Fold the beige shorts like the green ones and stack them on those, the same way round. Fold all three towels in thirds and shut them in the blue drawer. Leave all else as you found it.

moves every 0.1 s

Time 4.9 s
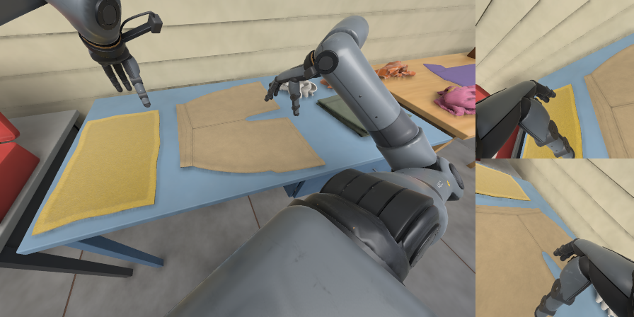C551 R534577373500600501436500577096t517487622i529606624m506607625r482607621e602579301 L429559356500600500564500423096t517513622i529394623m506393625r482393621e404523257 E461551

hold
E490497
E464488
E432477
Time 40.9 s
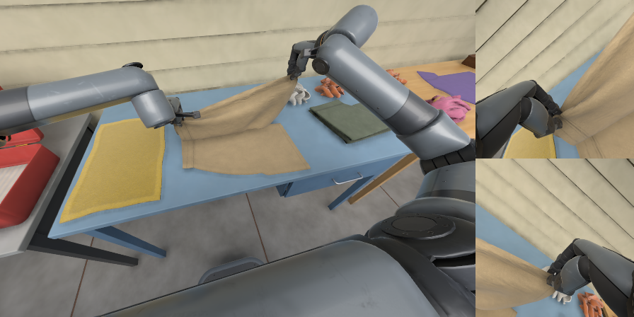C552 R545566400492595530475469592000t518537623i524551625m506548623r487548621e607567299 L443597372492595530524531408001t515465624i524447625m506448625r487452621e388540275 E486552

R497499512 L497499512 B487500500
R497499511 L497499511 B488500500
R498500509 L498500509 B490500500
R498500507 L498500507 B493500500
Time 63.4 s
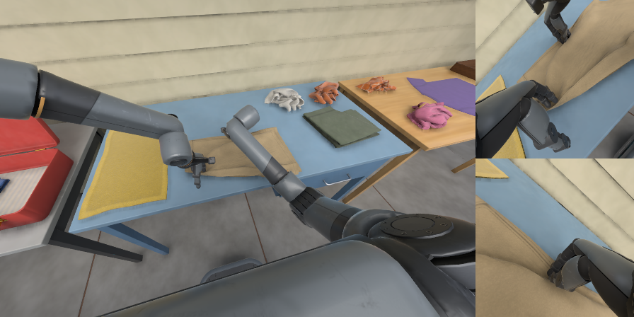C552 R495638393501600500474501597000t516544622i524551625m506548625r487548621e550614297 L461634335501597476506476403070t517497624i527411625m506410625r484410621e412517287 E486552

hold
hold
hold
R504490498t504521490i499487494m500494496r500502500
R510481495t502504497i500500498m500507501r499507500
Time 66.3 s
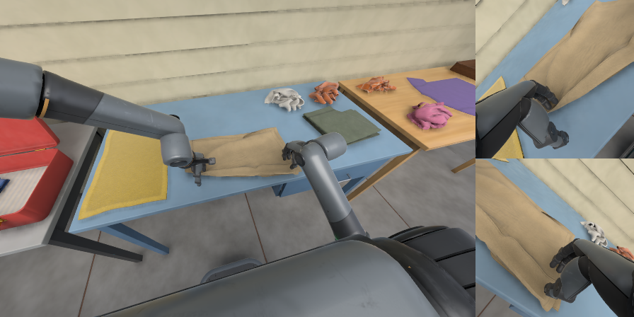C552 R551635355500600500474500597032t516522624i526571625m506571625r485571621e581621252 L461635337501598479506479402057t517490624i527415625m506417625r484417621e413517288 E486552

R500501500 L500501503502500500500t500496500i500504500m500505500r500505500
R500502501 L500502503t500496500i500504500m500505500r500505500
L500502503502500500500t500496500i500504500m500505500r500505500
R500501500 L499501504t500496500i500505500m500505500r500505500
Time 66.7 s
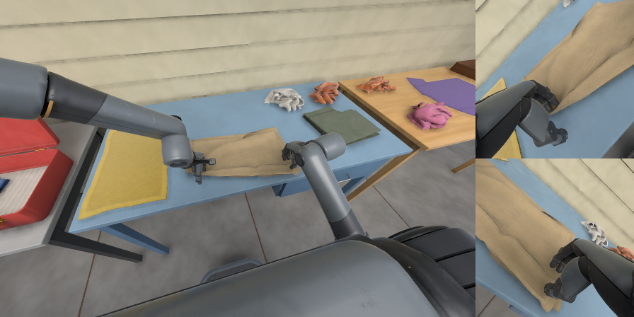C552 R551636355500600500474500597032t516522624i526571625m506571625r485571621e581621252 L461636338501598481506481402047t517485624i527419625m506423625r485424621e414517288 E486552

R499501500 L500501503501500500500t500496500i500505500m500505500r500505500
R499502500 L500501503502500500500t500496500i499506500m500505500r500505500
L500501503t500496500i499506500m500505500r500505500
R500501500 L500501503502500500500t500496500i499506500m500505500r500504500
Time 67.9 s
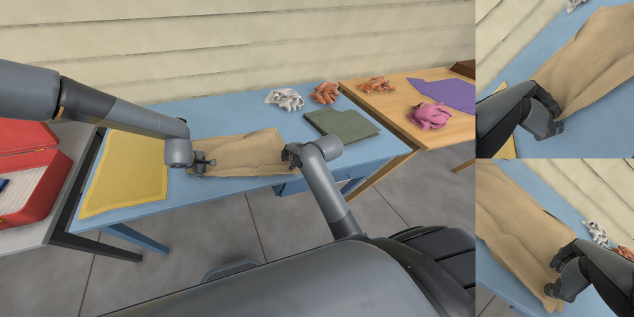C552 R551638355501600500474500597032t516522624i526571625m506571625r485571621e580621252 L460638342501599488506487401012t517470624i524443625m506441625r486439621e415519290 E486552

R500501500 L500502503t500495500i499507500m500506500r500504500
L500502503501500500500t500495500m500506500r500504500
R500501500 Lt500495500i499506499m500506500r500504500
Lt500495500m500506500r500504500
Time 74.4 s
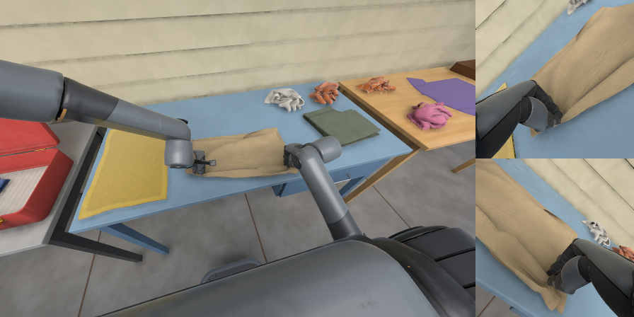C552 R551639356500600500474500597000t515537624i524550625m506551625r487548621e580621252 L460638344501599489505489401000t515457623i524451624m506452625r487452621e416520290 E486552

R501496500 L500495501502499501500
R501487500501500501500 L499489502504499501500
R501476501502500501500 L499482504505499500500
R500468501502500500500 L499478505506498500500
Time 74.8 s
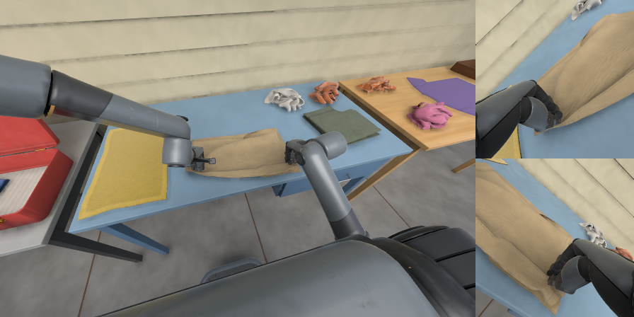C552 R551632356500600502474498597000t515538624i524550625m506551625r487548621e580621253 L460633345501600495507495400000t515457623i524451624m506452625r487452621e415517289 E486552

R499465503502500500500 L498476507506497501500
R499466504502500501500 L498478508506498501500
R499466506502500501500 L498478510505498500500
R499468507502500500500 L498479511503498500500t502500500i500498500m500497499r500496500
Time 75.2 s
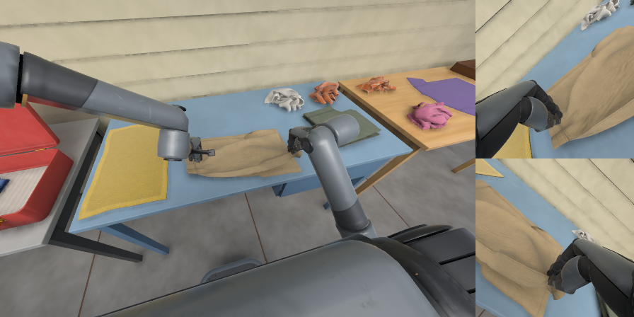C552 R550617358499600505474495596000t515538624i524550625m506551625r487548621e581620261 L459623349500600503510503401000t515457623i524451625m506452625r487452621e414512285 E486552

R498474506502500500500 L498482510502498500500
R498481505 L498488508502499500500
R500490503 L499494504t502489496i499507497m500503498
Lt501491497i499506498m500503499
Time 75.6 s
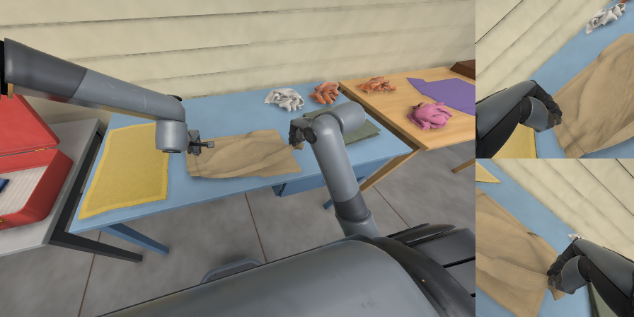C552 R550610360499600506474493596000t515538624i524550625m506551625r487548621e582619267 L458618352500600505512505401000t516457623i524448625m506449624r487449621e413509283 E486552

Lt500497499i500503499m500501500
R500500499 Li500502499
Lt501498499i500502499
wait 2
L500501499
hold
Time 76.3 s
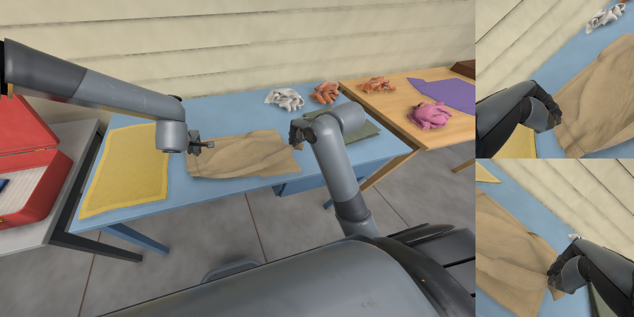C552 R550611360499600506474493596000t515538624i524550625m506551625r487548621e582619267 L458619352500600505512505401000t516458623i524447625m506449625r487449621e413510283 E486552

hold
hold
L499503499500499500500t500499499i500501500m500499500r500498500
L498506498t500509500i501491501m500490501r499492501
L497509497499499500500t500519501i502482501m500485501r498481501
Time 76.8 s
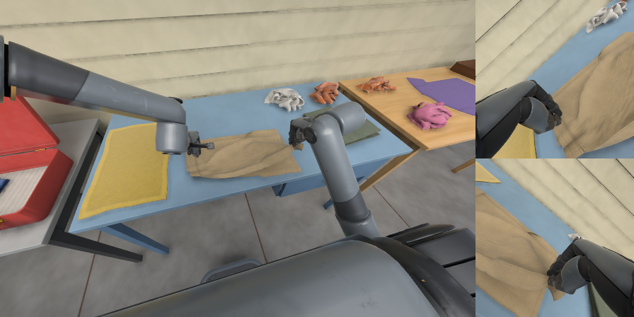C552 R550611360499600506474493596000t515538624i524550625m506551625r487548621e582619267 L458620352500600505513505401000t516459623i524446625m506447625r487446621e413510284 E486552

L495511496t500521501i502480500m500484500r499484500
L495512495498499500500t500515500m500489499r499491499
L495513495m500491499r499494499
L495513496499499500500m500495500e501505504
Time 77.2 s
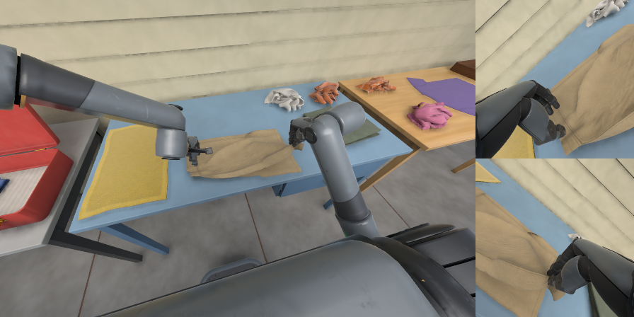C552 R550611360499600506474493596000t515538624i524550625m506551625r487548621e582619267 L456625350500600503514503401034t516479623i526427625m506430624r485431621e413513285 E486552

L495513496499499500500t501500500i500501499e501505504
L495513495499499500500
L494513495499499500500r500499500
L495510496499499500500
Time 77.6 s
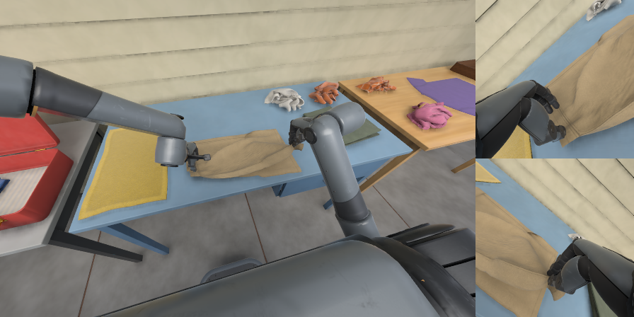C552 R550611360499600506474493596000t515538624i524550625m506551625r487548621e582619267 L453631347500600501515501401035t517479623i526428624m506427625r485427621e412516286 E486552

L497506498499500500500
L499503499
hold
hold
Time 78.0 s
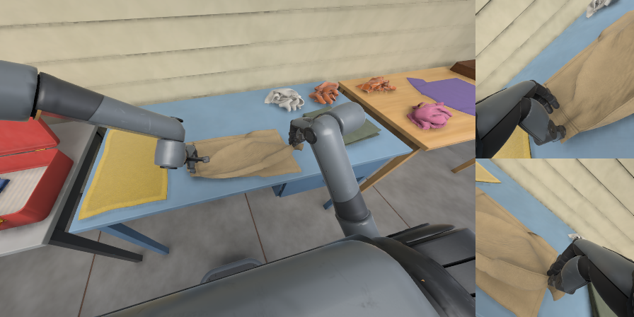C552 R550611360499600506474493596000t515538624i524550625m506551625r487548621e582619267 L453633347500600500515500401035t517479623i526428624m506427625r485427621e412517287 E486552

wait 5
L500501498t500504500i500496500m500496500r500496500
L501504495
L501507492
L501509490
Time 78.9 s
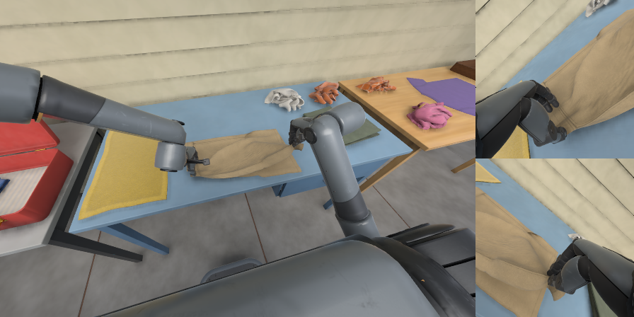C552 R550611360499600506474493596000t515538624i524550625m506551625r487548621e582619267 L453635345500600500515500401042t517483623i526424624m506424625r485423621e412518287 E486552

L501510490
L501510490
L501507492
L501505494
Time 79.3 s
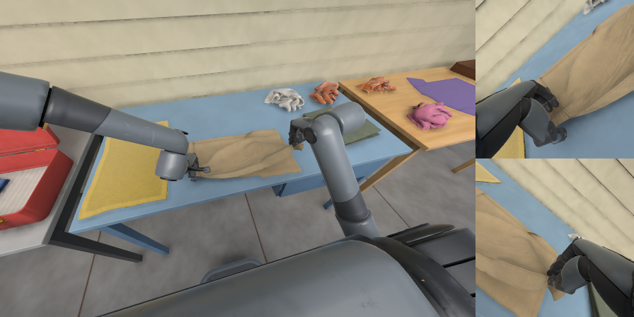C552 R550611360499600506474493596000t515538624i524550625m506551625r487548621e582619267 L454639341500600500515500401043t517483623i526424624m506423625r485423621e411520288 E486552

L500503496
hold
hold
hold
L500501500
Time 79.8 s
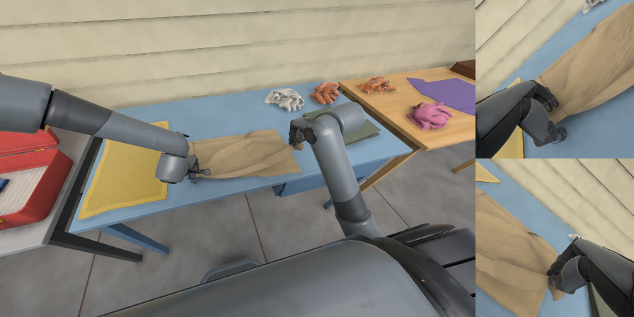C552 R550611360499600506474493596000t515538624i524550625m506551625r487548621e582619267 L453639340500600500515500401043t517483623i526424624m506423625r485423621e411521288 E486552

L500503500
L500504500
L501505500
L501504500
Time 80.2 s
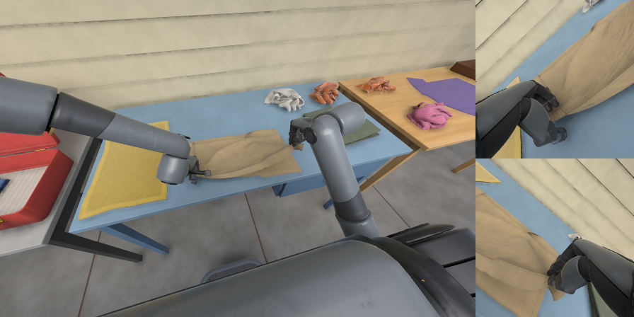C552 R550611360499600506474493596000t515538624i524550625m506551625r487548621e582619267 L454641340500600500515500401043t517483623i526424624m506424625r485423621e411522289 E486552

L500503499
L500503499i500499501m500499500
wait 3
Li500498500
Lm500499500
hold
hold
Lt500495500i500504500m500504500r500505500
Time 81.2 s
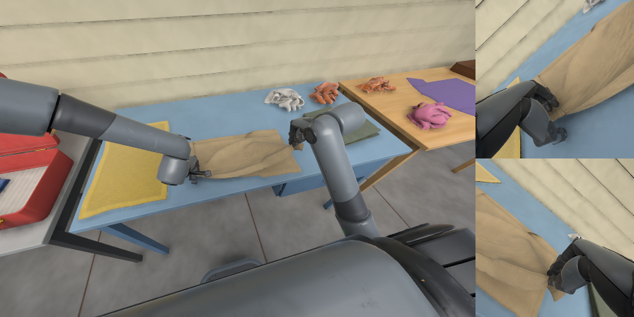C552 R550611360499600506474493596000t515538624i524550625m506551625r487548621e582619267 L454641341500600501516501401043t517483623i526424625m506423624r485423621e411523289 E486552

L500503500i500505500
Lm500504500
Lt500496500i500505500m500504500r500505500
Li500505500m500504500
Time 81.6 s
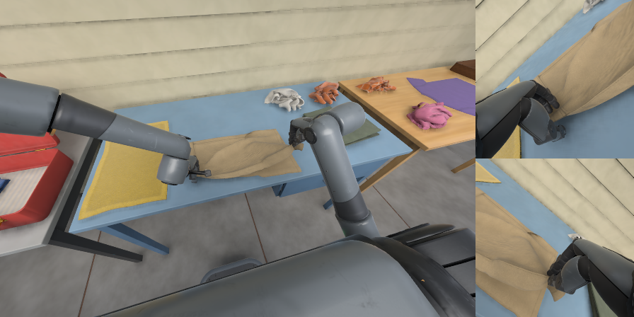C552 R550611360499600506474493596000t515538624i524550625m506551625r487548621e582619267 L454641341500600501516501401034t517478623i526428625m506428624r485428621e411523289 E486552

Lt500496500m500504500r500505500
Lt500496500i500505500m500504500r500505500
Lt500496500i500505500m500504500r500504500
Lt500496500i500505500m500504500r500505500
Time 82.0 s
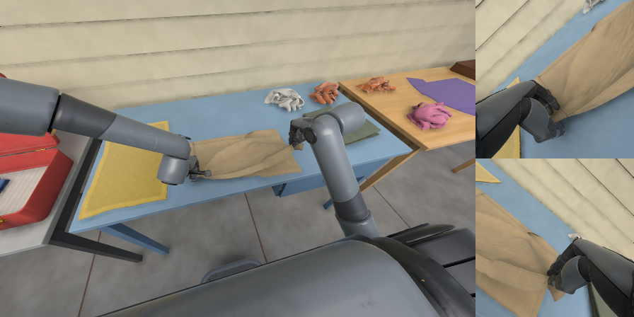C552 R550611360499600506474493596000t515538624i524550625m506551625r487548621e582619267 L454641341500600501515501401026t517474624i525432625m506432624r486434621e411523289 E486552

Lt500496500i499506500m500504500r500505500
Lt500496500i499506500m500504500
Lt500496500i499506500m500504500r500505500
Lt500496500i499507499m500504500r500505500
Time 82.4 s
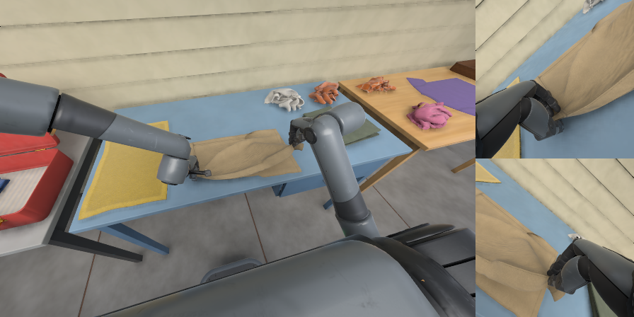C552 R550611360499600506474493596000t515538624i524550625m506551625r487548621e582619267 L454641341500600501515501401016t517469624i525436625m506437624r486440621e411523289 E486552

Lt500496500i499507499m500504500r500505500
Lt500496500i499507499m500504500r500505500
Lt500496500m500504500r500505500
Lt500496500i500505500m500504501r500505500
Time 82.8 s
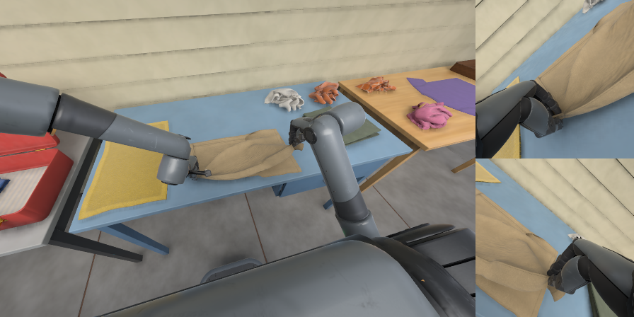C552 R550611360499600506474493596000t515538624i524550625m506551625r487548621e582619267 L454642341500600501515501401006t517465624i524443625m506442624r487446621e411523289 E486552

L499503499t500495500i500505500m500504500r500505500
Lt500495500i499506500m500505500r500505500
Lt500494500i499507499m500505500
Li500502499m500505500
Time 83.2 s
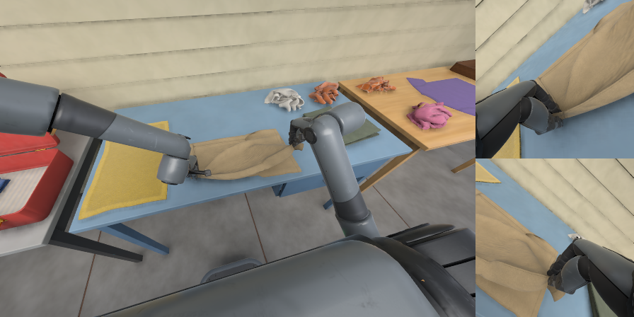C552 R550611360499600506474493596000t515538624i524550625m506551625r487548621e582619267 L454641341500600501515501401002t517464625i524446626m506445625r487452621e411523289 E486552

Lt500497499m500506500
Lt500489497i499507498m500503499
L499503498t502478492i499514495m500506496
Lt503468486i498519492m500508494
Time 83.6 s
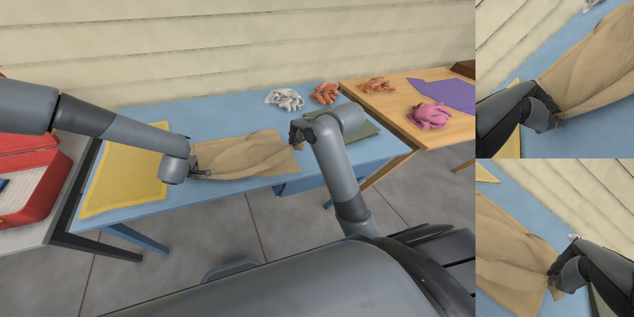C552 R550611360499600506474493596000t515538624i524550625m506551625r487548621e582619267 L454641341500600501515501401000t517464625i524447626m506447625r487452621e411522289 E486552

Lt504466484i498520491
Lm500509495
L499503500
Lt504467485
hold
L499503501
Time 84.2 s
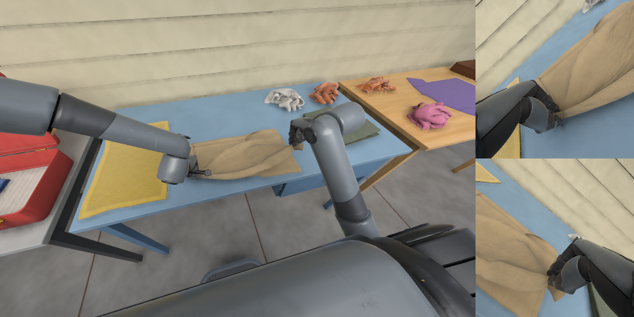C552 R550611360499600506474493596000t515538624i524550625m506551625r487548621e582619267 L454641341500600501515501401000t517462625i524447626m506447625r487452621e411523289 E486552

hold
L499503501
hold
L499503501
hold
L499502502
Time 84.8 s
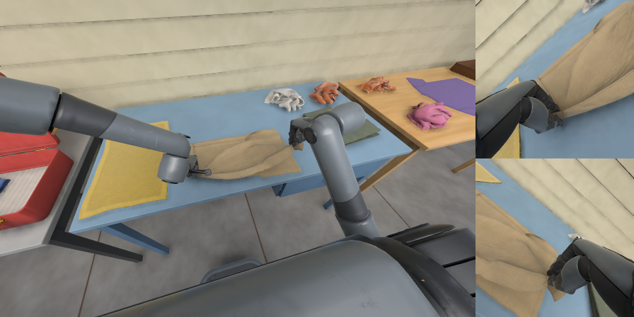C552 R550611360499600506474493596000t515538624i524550625m506551625r487548621e582619267 L454641342500600500515500401000t517462625i524447626m506447625r487452621e411523290 E486552

hold
L498503502
hold
hold
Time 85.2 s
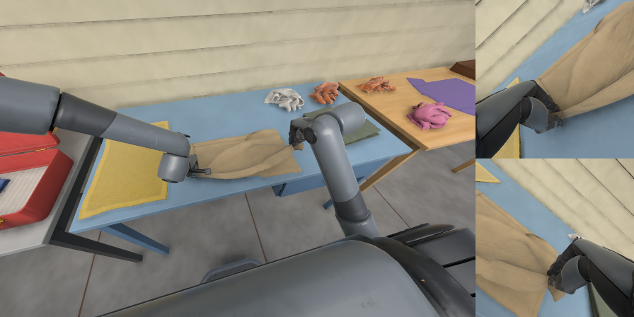C552 R550611360499600506474493596000t515538624i524550625m506551625r487548621e582619267 L453641342500600500515500401000t516462625i524447626m506447625r487452621e411523290 E486552

hold
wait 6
L499496502
L499487503500499500500
L499477506
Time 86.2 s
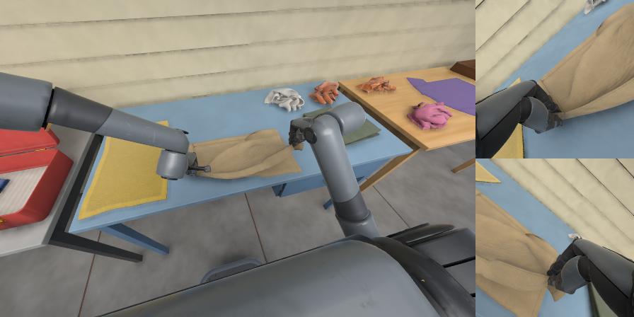C552 R550611360499600506474494596000t515538624i524550625m506551625r487548621e582619267 L453638343500600500516500401000t516462625i524447626m506447624r487452621e411521288 E486552

L499470508500498500500m500509496
L499468511502498500500
L499471514503499501500
L499478514503499501500
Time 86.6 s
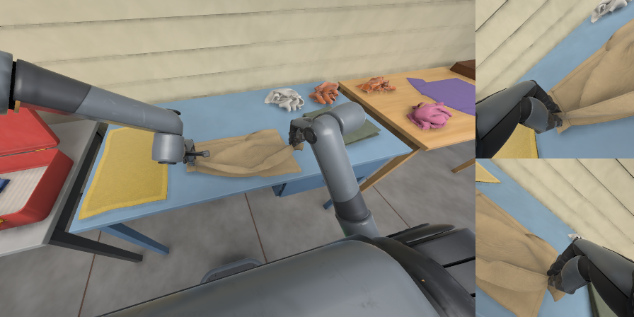C552 R550611360499600506474493596000t515538624i524550625m506551625r487548621e582619267 L453625349499600504518504402000t516462624i524447626m506447625r487452621e411513284 E486552

L499485511502499500500
L499492506
L499497502501500500500
hold
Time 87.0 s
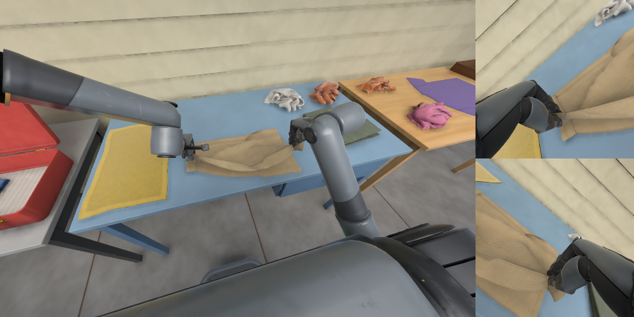C552 R550611360499600506474493596000t515538624i524550625m506551625r487548621e582619267 L452622351499600505519505402000t516462624i524447626m506447625r487452621e411511283 E486552

hold
hold
R500493504501500500500 L498496504
R500485510 L496492509500499500500
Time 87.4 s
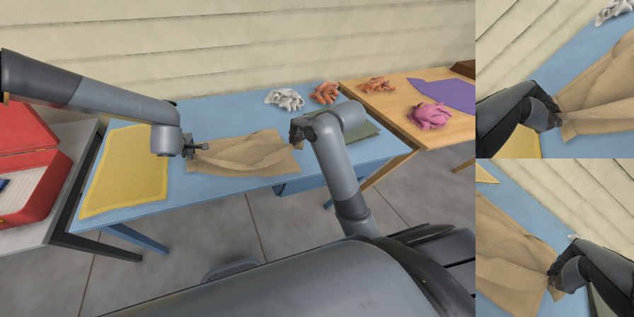C552 R550609361499600507474493596000t515538624i524550625m506551625r487548621e582619268 L452621352499600506519506402000t516462624i524447626m506447625r487452621e410511283 E486552

R499476516501500501500 L493487514501499500500
R498471521502500501500 L492484518501499500500e501494496
R498469523502500500500 L491482520501498500500
R498469525502500500500 L491483520502498501500
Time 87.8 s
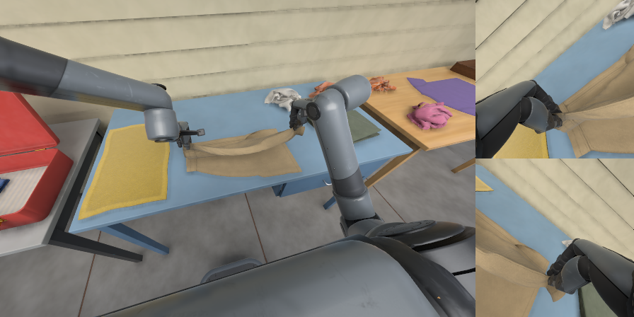C552 R549596370498600509474490596000t515538624i524550625m506551625r487548621e581615282 L448614360499600507521507403000t516462624i524447626m506447625r487452621e411509281 E486552

R498471526503500501500 L491484520
R496472528503500501500 L492485521502499500500
R495474529503500500500 L493486520502498500500
R495475529503500501500 L493487520
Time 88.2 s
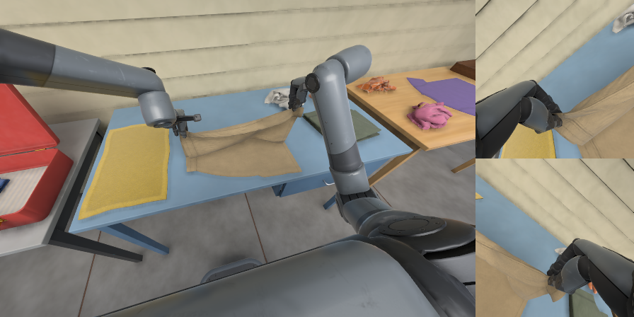C552 R547585383497599513474487596000t515538624i524550625m506551625r487548621e579607296 L445607369498600510523510403000t516462624i524447626m506447625r487452621e410509281 E486552

R495476530503500501500 L493488519502499500500
R495477531503500501500 L493489519503499500500
R494480532503500500500 L493490520502499501500
R493483534503500500500 L493491521502499501500
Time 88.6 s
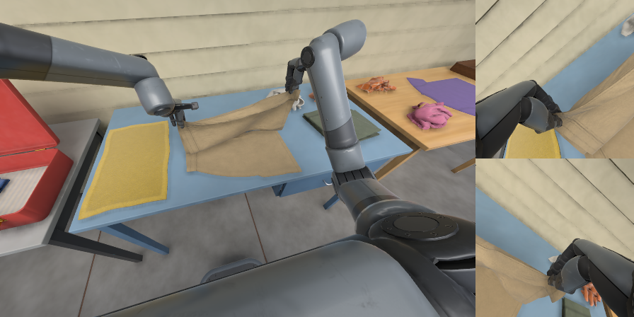C552 R544575397496599516474484595000t515538624i524550625m506551625r487548621e576598308 L442603378497599512525513404000t516462624i524447626m506447625r487452621e410511282 E486552

R493487536504500501500 L493494522502499500500
R492491536504500501500 L493496523502499500500
R492493536504500501500 L493497524
R491494537504500500500 L493498524502500501500
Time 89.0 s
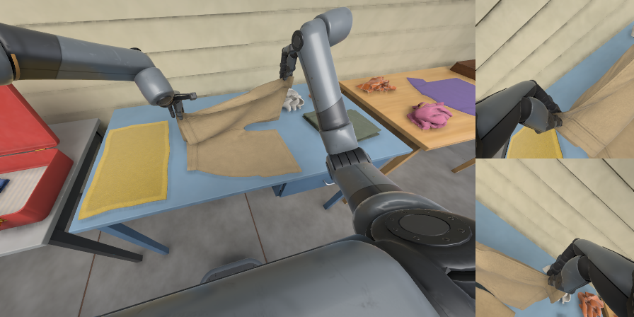C552 R541571413494598520474479594000t515538624i524550625m506551625r487548621e572590316 L439601388497599514526515404000t516462624i524447626m506447625r487452621e411516286 E486552

R491496537504500500500 L493498524
R491497536504500501500 L493498523502500500500
R493498529 L495499519
R495499521503501500500 L496500513
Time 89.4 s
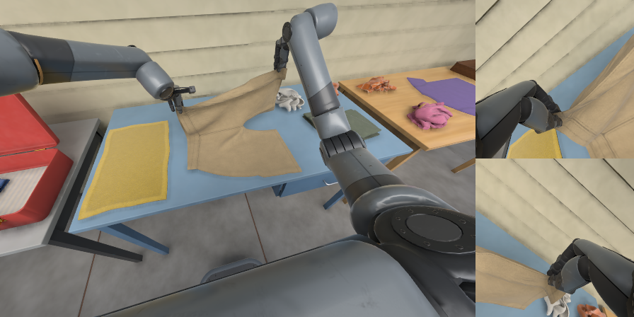C552 R537570426493597523474476594000t515538624i524550625m506551625r487548621e566582322 L436601397496599516526517405000t516462624i524447626m506447625r487452621e413522289 E486552

R498500511 L498499506501500501500
L499500501
hold
hold
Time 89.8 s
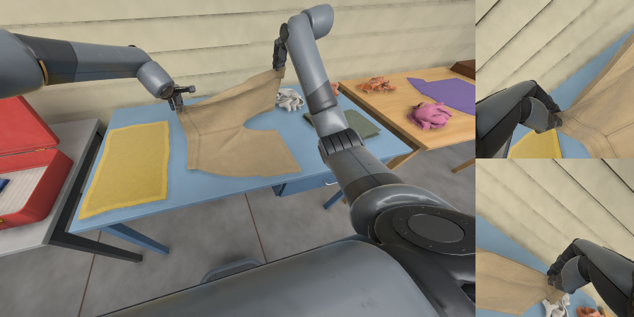C552 R536570429494597525475474593000t515538624i524550625m506551625r487548621e564581323 L436601398496598517525517405000t516462624i524447626m506447625r487452621e413523291 E486552

hold
hold
hold
hold
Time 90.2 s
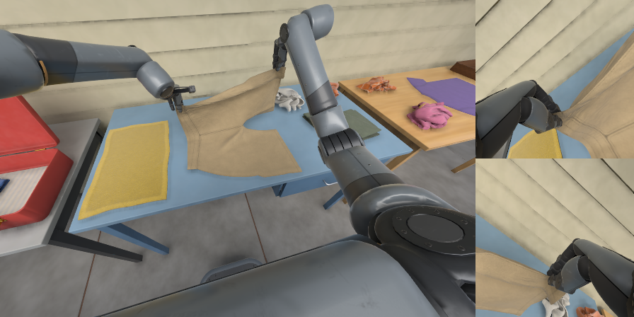C552 R536570429494597525475474593000t515538624i524550625m506551625r487548621e564581323 L436601398496598517525517405000t516462624i524447626m506447625r487452621e413523290 E486552

hold
hold
hold
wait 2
R502504494 L501501495501500500500e502494499
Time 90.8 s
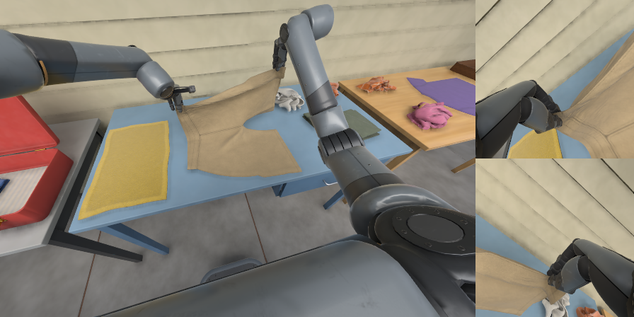C552 R536570429494597525475474593000t515538624i524550625m506551625r487548621e564581323 L436601398496598517526517405000t516462624i524447626m506447625r487452621e413523290 E486552

R503509487 L502503490502500500500e503489497
R505514480501500501500 L504505485502500501500
R506518476 L506507481503500501500
R506521474501499500500 L506509479503500501500e499490495
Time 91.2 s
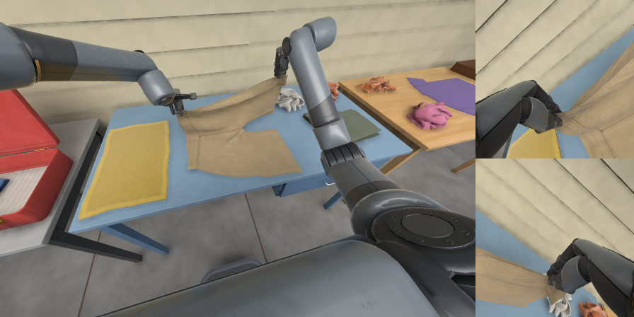C552 R538576421493596526475473593000t515538624i524549625m506551625r487548621e569589317 L437603393495598521525521406000t516462624i524447626m506447625r487452621e414517289 E486552

R506522474 L506509480503500501500e495495495
R505522474501500500500 L505509481503500501500e496496496
R505523474 L505511481503500502500
R506522474 L506512481503500502500
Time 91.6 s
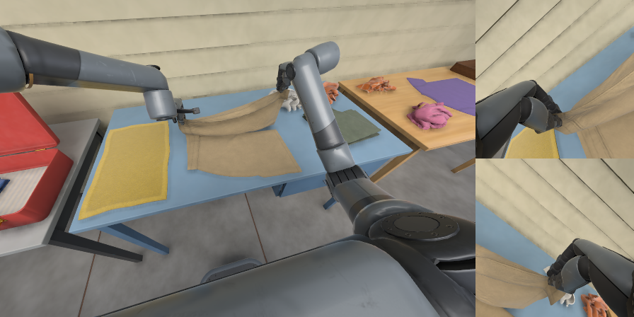C552 R541586410493596528475471592000t515538624i524549625m506551625r487548621e574601306 L440608384494597525525526407000t516462624i524447626m506447625r487452621e413515287 E486552

R507522475500500500500 L506511482503499501500
R506523476501500501500 L505511483503499501500
R506523476 L504513483504500501500
R506523476 L504514483504500501500
